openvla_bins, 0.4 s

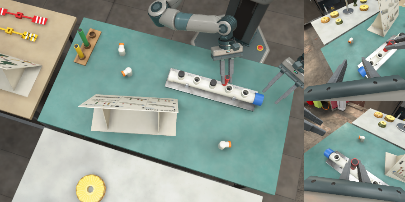R 342 -95 1405, 13 84 52, -99 16 -1, 23. L 518 -24 1327, -44 64 63, -65 -71 27, 59. Base. Camera 1476, -4 -33 -94

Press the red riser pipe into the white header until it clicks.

142 138 136 127 126 127 0 128 128 128 128 128 128 118 128 128 128
